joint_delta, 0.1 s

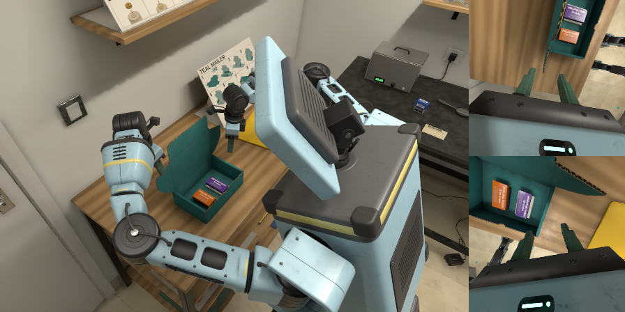R joints 122 37 -93 101 93 -86 31, 515 -152 980, 6 5 -100, 55 -84 -1, 55. L joints 120 28 -78 74 99 -96 -42, 593 146 1059, 0 -21 -98, -100 -1 0, 45. Torso joints 421. Base. Camera 1 549 1802, 40 -57 -72, -81 -58 1

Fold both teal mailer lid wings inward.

R506531517502512490382500 L500500500499500500500500 B500500500
